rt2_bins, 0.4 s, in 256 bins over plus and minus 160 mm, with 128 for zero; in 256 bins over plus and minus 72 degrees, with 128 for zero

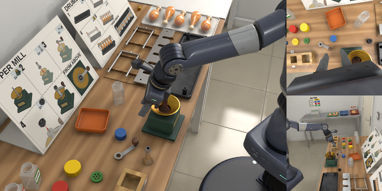R 481 -302 167, 22 -29 -93, -76 -65 2, 39. Camera 975 278 976, -46 -54 -70, -77 64 0

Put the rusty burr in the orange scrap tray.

0 65 126 153 126 124 111 180
